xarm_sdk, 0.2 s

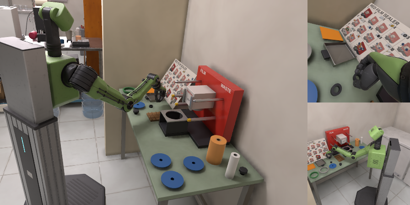R 716 -199 59, 2 -1 -100, 100 -10 2, 21, tips 15 28 124, 24 62 125, 6 65 125, -10 42 56. Base. Camera -576 -957 775, 76 47 -44, 56 -83 8
arm.set_servo_cartesian([716.3, -199.2, 59.3, 178.9, 0.6, 84.5])
arm.set_gripper_position(187)
arm.move_thumb(15.0, 27.6, 124.3)
arm.move_index(24.0, 62.3, 125.4)
arm.move_middle(6.4, 65.3, 124.7)
arm.move_ring(-9.9, 42.0, 55.9)
base.move(0.0, 0.0, 0.0)

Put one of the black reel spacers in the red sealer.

arm.set_servo_cartesian([695.0, -222.0, 65.5, 180.0, 11.0, 96.2])
arm.set_gripper_position(58)
arm.move_thumb(16.3, 39.5, 121.5)
arm.move_index(22.6, 56.2, 123.7)
arm.move_middle(6.3, 60.9, 123.3)
arm.move_ring(-9.9, 42.0, 55.8)
